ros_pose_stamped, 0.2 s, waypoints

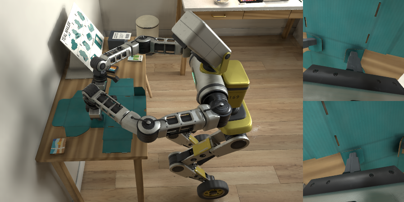R 562 -64 20, 1 16 -99, 3 99 16, 0. L 565 83 41, -1 -15 -99, 3 99 -15, 0. Base. Camera 356 860 985, -4 -68 -73, -100 6 0
right_pose: {position: {x: 0.5617, y: -0.0640, z: 0.0201}, orientation: {x: 0.016, y: 0.997, z: 0.082, w: 0.004}}
right_gripper: {position: 0.0000}
left_pose: {position: {x: 0.5650, y: 0.0834, z: 0.0406}, orientation: {x: -0.014, y: -0.997, z: 0.074, w: 0.003}}
left_gripper: {position: 0.0000}
base: {forward: 0.0000, left: 0.0000, turn_left: 0.000}

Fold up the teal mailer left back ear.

right_pose: {position: {x: 0.5598, y: -0.0595, z: 0.0530}, orientation: {x: 0.014, y: 0.997, z: 0.069, w: 0.020}}
right_gripper: {position: 0.0005}
left_pose: {position: {x: 0.5650, y: 0.0788, z: 0.0249}, orientation: {x: -0.013, y: -0.997, z: 0.078, w: 0.003}}
left_gripper: {position: 0.0013}
base: {forward: -0.0001, left: 0.0001, turn_left: 0.000}
